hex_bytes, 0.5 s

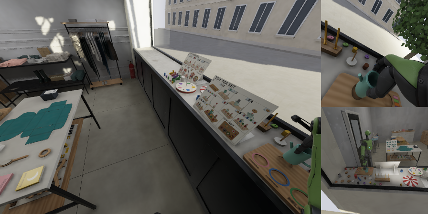R 652 458 249, 4 100 0, 99 -4 15, 51, tips 15 13 125, 24 79 126, 6 79 125, -10 43 55. Base. Camera 599, 0 63 77, 100 0 0

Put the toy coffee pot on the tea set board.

7FE7FF8A78008008009DD800800800800800800800800800800800800800800800
